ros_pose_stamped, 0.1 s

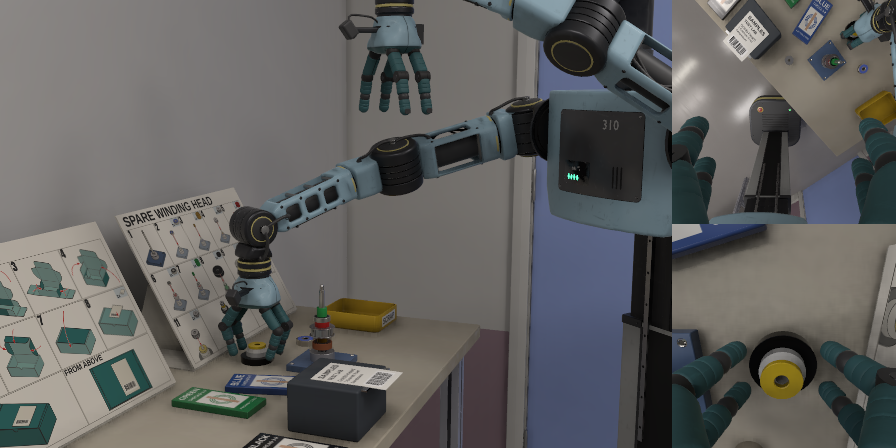R 623 -297 24, 0 0 -100, 68 -74 0, 56, tips 19 -36 131, 19 36 131, -19 37 131, -19 -36 131. L 471 -72 458, 0 0 -100, 0 -100 0, 112, tips 19 66 131, 19 -66 131, -19 -66 131, -19 66 131. Base. Camera 1129 1090 498, -43 -89 -17, -90 43 -1
right_pose: {position: {x: 0.6235, y: -0.2968, z: 0.0241}, orientation: {x: -0.932, y: -0.363, z: 0.000, w: 0.000}}
right_gripper: {position: 0.0559}
right_thumb: {thumb_x: 0.0190, thumb_y: -0.0362, thumb_z: 0.1306}
right_index: {index_x: 0.0186, index_y: 0.0359, index_z: 0.1307}
right_middle: {middle_x: -0.0186, middle_y: 0.0371, middle_z: 0.1308}
right_ring: {ring_x: -0.0186, ring_y: -0.0359, ring_z: 0.1308}
left_pose: {position: {x: 0.4705, y: -0.0718, z: 0.4578}, orientation: {x: -1.000, y: 0.000, z: 0.000, w: 0.001}}
left_gripper: {position: 0.1117}
left_thumb: {thumb_x: 0.0186, thumb_y: 0.0661, thumb_z: 0.1310}
left_index: {index_x: 0.0186, index_y: -0.0661, index_z: 0.1310}
left_middle: {middle_x: -0.0186, middle_y: -0.0661, middle_z: 0.1310}
left_ring: {ring_x: -0.0186, ring_y: 0.0661, ring_z: 0.1310}
base: {forward: 0.0000, left: 0.0000, turn_left: 0.000}

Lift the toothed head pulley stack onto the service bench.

right_pose: {position: {x: 0.6130, y: -0.2895, z: 0.0768}, orientation: {x: -0.932, y: -0.363, z: 0.000, w: 0.002}}
right_gripper: {position: 0.0564}
right_thumb: {thumb_x: 0.0190, thumb_y: -0.0369, thumb_z: 0.1306}
right_index: {index_x: 0.0186, index_y: 0.0361, index_z: 0.1306}
right_middle: {middle_x: -0.0186, middle_y: 0.0366, middle_z: 0.1308}
right_ring: {ring_x: -0.0186, ring_y: -0.0361, ring_z: 0.1308}
left_pose: {position: {x: 0.4699, y: -0.0719, z: 0.4583}, orientation: {x: -1.000, y: 0.000, z: 0.000, w: 0.001}}
base: {forward: 0.0001, left: 0.0001, turn_left: 0.000}
